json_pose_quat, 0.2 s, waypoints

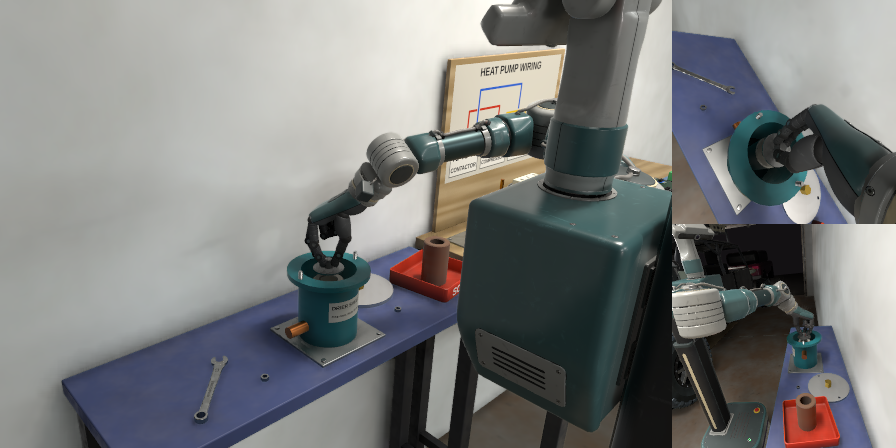R 508 -68 942, 0 0 -100, 88 47 0, 6, tips 15 35 125, 24 54 125, 6 59 126, -10 43 56, -22 42 51. Camera -198 606 1407, 66 -65 -38, -69 -72 2
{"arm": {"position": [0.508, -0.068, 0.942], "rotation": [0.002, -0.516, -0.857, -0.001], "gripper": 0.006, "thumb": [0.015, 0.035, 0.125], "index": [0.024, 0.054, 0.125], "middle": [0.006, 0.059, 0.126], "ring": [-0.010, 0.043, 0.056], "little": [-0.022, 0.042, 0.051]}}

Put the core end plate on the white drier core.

{"arm": {"position": [0.506, -0.068, 0.931], "rotation": [0.001, -0.518, -0.855, -0.010], "gripper": 0.000, "thumb": [0.016, 0.046, 0.121], "index": [0.023, 0.049, 0.123], "middle": [0.006, 0.052, 0.123], "ring": [-0.011, 0.042, 0.056], "little": [-0.021, 0.041, 0.052]}}
